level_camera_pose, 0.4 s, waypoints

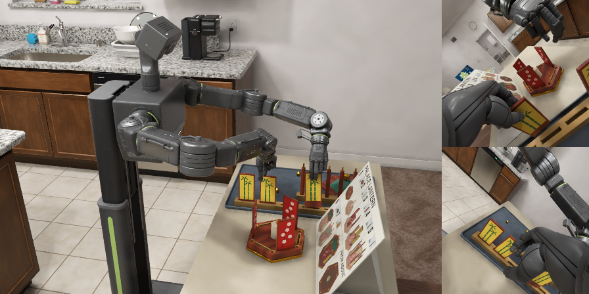R 127 793 1431, -1 100 1, 22 -1 98, 26, tips 13 20 104, 20 58 105, 5 59 105, -8 34 56, -18 33 50. L 312 824 1475, -5 98 -19, 22 19 96, 2, tips 13 -33 104, 18 -47 105, 3 -46 104, -8 -34 56, -18 -33 50. Base. Camera 979, -1 43 90, 100 2 0
R532698608499600501522499598026t500500500i500500500m500500500r500500500l500500500 L578706619495598481522519596002t500500500i500500500m500500500r500500500l500500500 B500500500

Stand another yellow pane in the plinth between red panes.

R539703627500600500523500597027i499500500m499499500 L576678621496598482519518596000t497496499i500508499m501505502
